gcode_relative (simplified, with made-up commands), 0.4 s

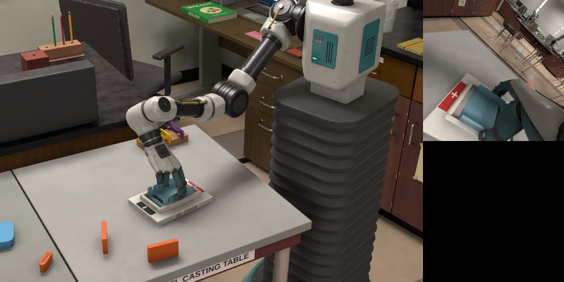R 580 -155 50, -1 1 -100, 14 99 1, 76, tips 15 1 124, 24 91 125, 6 92 125, -10 43 56, -22 41 51. Base. Camera 1667 967 1058, -66 -58 -48, -67 74 1

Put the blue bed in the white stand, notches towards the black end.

G91 G1 X-1.1 Y-0.5 Z-1.0 A0.0 B0.0 C0.0 S77.0
M100 (thumb) -1.3 -13.1 -1.0
M100 (index) 0.5 8.2 0.0
M100 (middle) -0.3 5.1 0.0
